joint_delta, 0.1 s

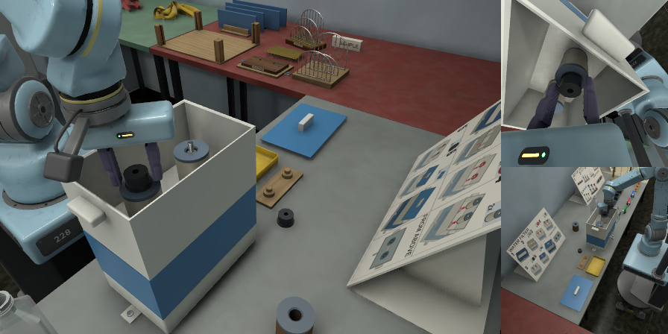R joints 56 11 61 124 -29 59 -142, 413 -5 236, 1 0 -100, -65 -76 0, 39. Torso joints 456. Camera 756 -163 516, -50 60 -63, 78 63 -2

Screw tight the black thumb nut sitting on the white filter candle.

R528527542491463511350499
